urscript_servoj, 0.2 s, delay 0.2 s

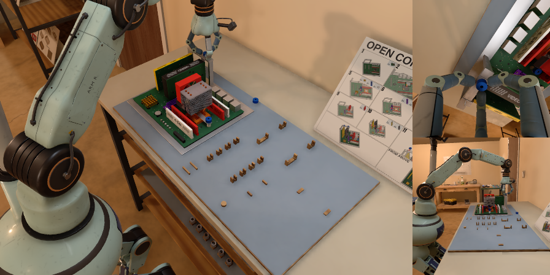R joints -19 35 62 -3 73 -163, 563 198 128, 0 1 -100, -100 -6 0, 24, tips 0 -20 133, 18 10 132, -17 10 132. Torso joints 208. Base. Camera -37 -581 726, 42 56 -71, 78 -63 -4
servoj([-0.3389, 0.6058, 1.0889, -0.0574, 1.2749, -2.8481])
rq_move(211)
set_thumb([0.000, -0.020, 0.133])
set_index([0.018, 0.010, 0.132])
set_middle([-0.017, 0.010, 0.132])
set_torso([0.208])
set_base([0.000, 0.000, 0.0000])

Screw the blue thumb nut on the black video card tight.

servoj([-0.3392, 0.6054, 1.0899, -0.0587, 1.2734, -2.5512])
rq_move(232)
set_thumb([0.000, -0.014, 0.130])
set_index([0.011, 0.006, 0.130])
set_middle([-0.010, 0.006, 0.130])
set_base([0.000, 0.000, 0.0003])
